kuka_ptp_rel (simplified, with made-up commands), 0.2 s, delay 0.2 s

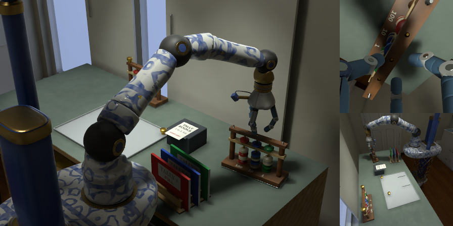R joints -7 55 -36 64 31 70 -35, 638 -109 185, -1 1 -100, 99 13 -1, 38, tips 0 -27 146, 24 14 146, -23 13 146. Torso joints 572. Base. Camera -580 -876 1029, 62 61 -49, 70 -72 -1

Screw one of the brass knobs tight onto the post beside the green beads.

PTP_REL {A1 -6.72, A2 -1.86, A3 -0.75, A4 4.00, A5 0.15, A6 -1.85, A7 1.74}
GRIP(34.4)
SET_torso({t1 -0.9})
